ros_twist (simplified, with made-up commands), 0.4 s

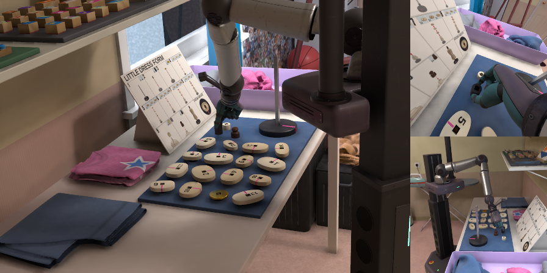R 631 146 65, 28 29 -91, 72 -70 0, 12, tips 15 28 124, 15 66 125, 6 44 68, -9 40 60, -21 39 55. Base. Camera -1131 863 783, 87 -33 -37, -38 -92 -7

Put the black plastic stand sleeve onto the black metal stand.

twist: {linear: {x: -0.045, y: -0.094, z: 0.212}, angular: {x: 0.00, y: 0.00, z: -0.07}}
gripper: {position: 0.000}
thumb: {thumb_x: 0.000, thumb_y: 0.000, thumb_z: 0.000}
index: {index_x: 0.000, index_y: 0.000, index_z: 0.000}
middle: {middle_x: 0.000, middle_y: 0.000, middle_z: -0.003}
ring: {ring_x: -0.002, ring_y: 0.003, ring_z: -0.003}
little: {little_x: -0.001, little_y: 0.002, little_z: -0.003}
cmd_vel: {linear: {x: 0.000, y: 0.000}, angular: {z: 0.000}}
